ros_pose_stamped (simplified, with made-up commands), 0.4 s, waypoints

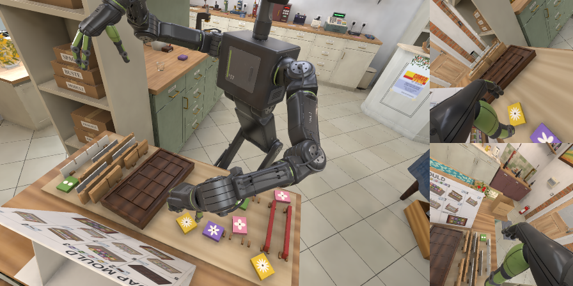R 579 -106 420, 0 0 -100, 100 0 0, 96, tips 15 -12 123, 21 106 124, 4 106 125, -13 107 122, -28 104 102. L 553 254 96, -1 -1 -100, -13 99 -1, 70, tips 15 -4 125, 23 -89 126, 6 -89 125, -10 -40 66, -22 -39 59. Base. Camera 763 527 647, -56 -53 -64, -74 67 10
right_pose: {position: {x: 0.5790, y: -0.1056, z: 0.4199}, orientation: {x: -0.707, y: -0.707, z: 0.002, w: 0.000}}
right_gripper: {position: 0.0960}
right_thumb: {thumb_x: 0.0149, thumb_y: -0.0120, thumb_z: 0.1231}
right_index: {index_x: 0.0211, index_y: 0.1056, index_z: 0.1242}
right_middle: {middle_x: 0.0039, middle_y: 0.1063, middle_z: 0.1253}
right_ring: {ring_x: -0.0126, ring_y: 0.1067, ring_z: 0.1216}
right_little: {little_x: -0.0282, little_y: 0.1043, little_z: 0.1022}
left_pose: {position: {x: 0.5528, y: 0.2543, z: 0.0964}, orientation: {x: 0.066, y: -0.998, z: 0.004, w: 0.004}}
left_gripper: {position: 0.0698}
left_thumb: {thumb_x: 0.0150, thumb_y: -0.0044, thumb_z: 0.1246}
left_index: {index_x: 0.0234, index_y: -0.0891, index_z: 0.1256}
left_middle: {middle_x: 0.0060, middle_y: -0.0893, middle_z: 0.1253}
left_ring: {ring_x: -0.0096, ring_y: -0.0400, ring_z: 0.0662}
left_little: {little_x: -0.0215, little_y: -0.0394, little_z: 0.0590}
base: {forward: 0.0000, left: 0.0000, turn_left: 0.000}

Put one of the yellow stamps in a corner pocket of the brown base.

right_pose: {position: {x: 0.5788, y: -0.1058, z: 0.4199}, orientation: {x: -0.707, y: -0.707, z: 0.002, w: 0.001}}
left_pose: {position: {x: 0.5549, y: 0.2527, z: 0.0555}, orientation: {x: -0.033, y: -0.999, z: 0.004, w: 0.002}}
left_gripper: {position: 0.0705}
left_thumb: {thumb_x: 0.0152, thumb_y: -0.0038, thumb_z: 0.1246}
left_index: {index_x: 0.0234, index_y: -0.0893, index_z: 0.1256}
left_middle: {middle_x: 0.0060, middle_y: -0.0887, middle_z: 0.1253}
left_ring: {ring_x: -0.0096, ring_y: -0.0407, ring_z: 0.0658}
left_little: {little_x: -0.0214, little_y: -0.0394, little_z: 0.0591}
base: {forward: 0.0001, left: 0.0001, turn_left: 0.000}
